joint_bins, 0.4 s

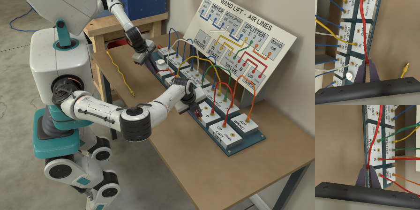R joints 112 54 -117 104 -91 52 -42, 564 -227 905, 42 22 -88, 90 0 43, 12. L joints 110 39 -111 121 -106 75 27, 477 155 903, 42 6 -91, -76 -53 -38, 12. Torso joints 302. Base. Camera 128 -1056 1783, 21 71 -67, 96 -28 0

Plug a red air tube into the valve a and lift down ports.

113 159 139 111 160 101 110 0 114 90 137 112 91 118 201 0 128 128 128 128
